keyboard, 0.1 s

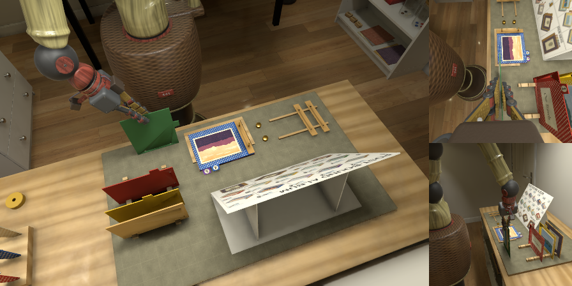R -237 636 480, 40 91 13, 32 -1 -95, 4. Base. Camera 831, -3 85 52, 100 4 0

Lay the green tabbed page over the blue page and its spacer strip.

> d1 r5 i1 e1 x4
